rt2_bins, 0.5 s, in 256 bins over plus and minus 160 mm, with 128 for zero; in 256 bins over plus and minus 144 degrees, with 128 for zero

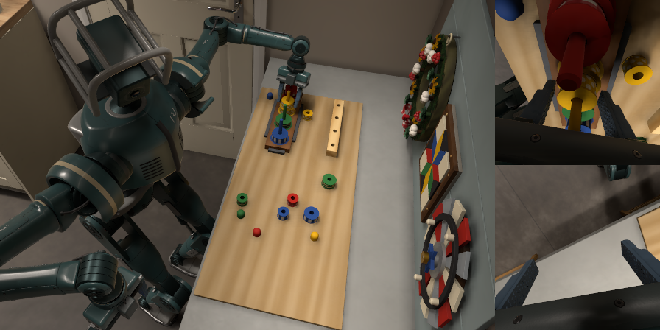R 291 -389 240, 0 0 -100, 0 100 0, 110. L 250 554 80, 1 -37 -93, 100 5 0, 57. Base. Camera 660 -532 1121, -30 56 -78, 88 48 0

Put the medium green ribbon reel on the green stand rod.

0 128 128 128 128 128 128 0 141 117 175 129 128 128 117 128 128 128
